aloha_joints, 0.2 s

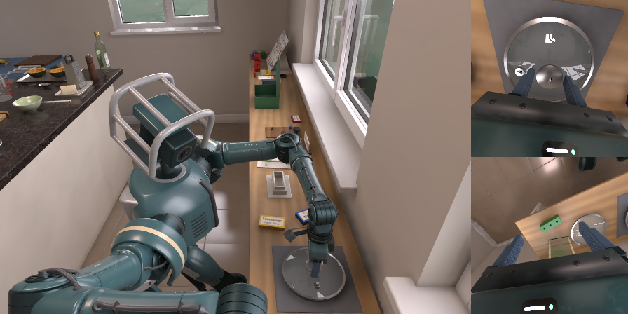R joints 8 127 3 94 128 -98 5, 339 -466 277, 0 0 -100, 0 100 0, 110. L joints 100 9 -99 83 101 -84 75, 464 -18 57, -1 0 -100, -5 100 0, 57. Torso joints 247. Base. Camera 391 -681 859, -19 82 -54, 98 21 -4
[1.748, 0.161, -1.732, 1.445, 1.768, -1.469, 1.310, 0.52, 0.141, 2.219, 0.050, 1.638, 2.232, -1.710, 0.084, 1.00, 0.247, 0.000, 0.000, 0.000]

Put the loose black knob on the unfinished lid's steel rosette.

[1.772, 0.163, -1.719, 1.441, 1.789, -1.489, 1.305, 0.52, 0.143, 2.218, 0.049, 1.640, 2.232, -1.710, 0.085, 1.00, 0.248, 0.000, 0.000, 0.000]
